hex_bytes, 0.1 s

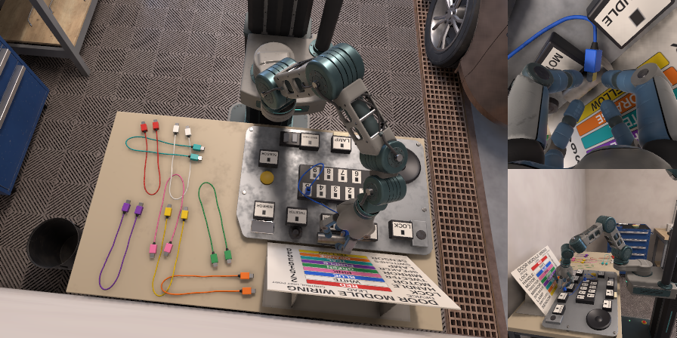R 255 998 200, -19 96 -22, -13 -25 -96, 39, tips 0 -29 158, 29 0 157, 0 29 157, -29 0 158. Base. Camera 1074, 1 93 38, 100 -1 0

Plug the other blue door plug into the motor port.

8067FB815800800800C1A800800800800800800800800800800800800800800800
